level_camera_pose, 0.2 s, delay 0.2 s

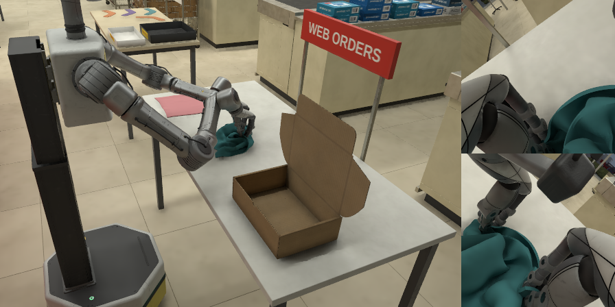R 82 847 1566, 0 100 0, 76 0 66, 0, tips 16 38 136, 27 53 135, 7 56 138, -11 52 132. L 72 879 1710, -3 100 -2, -85 -4 -53, 3, tips 16 -32 135, 24 -52 135, 6 -51 135, -11 -51 132. Base. Camera 1696, 2 52 85, 100 -3 0
R520712641500600500576500566000t500500500i500500500m500500500r500500500 L518720677497600498415496447003t500500500i500500500m500500500r500500500 B500500500

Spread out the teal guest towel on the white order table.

R521711642500600500576500566000t503527490i495489495m499489494 L518719678497600498415496447000t503477493i497511495m499506497
